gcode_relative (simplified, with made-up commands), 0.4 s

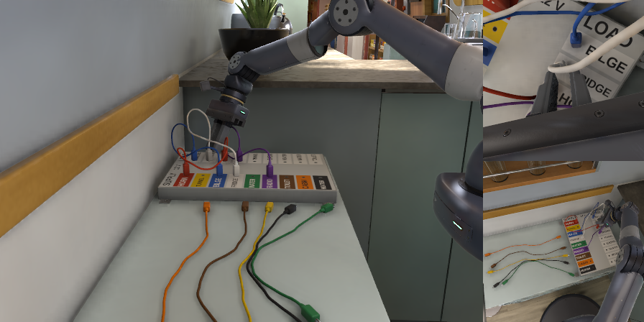R 652 -310 63, 34 33 -88, 70 -72 0, 18. Base. Camera 514 871 383, 5 -96 -29, -100 -6 0

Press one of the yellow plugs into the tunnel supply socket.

G91 G1 X-19.5 Y-19.0 Z78.2 A-5.0 B3.3 C0.3 S23.1
